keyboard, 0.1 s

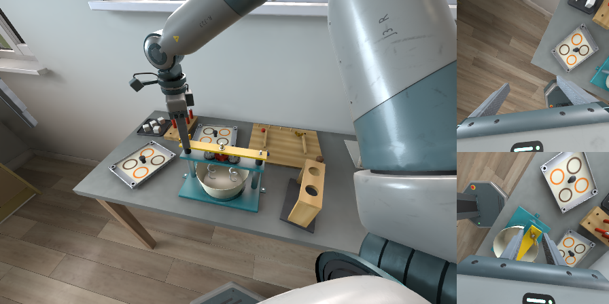R -142 356 429, 0 100 0, -26 0 97, 51. L -591 255 351, 0 100 0, 93 0 38, 128. Base. Head -22 44. Camera 566, 0 70 72, 100 0 0

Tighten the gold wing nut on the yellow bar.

R> q1
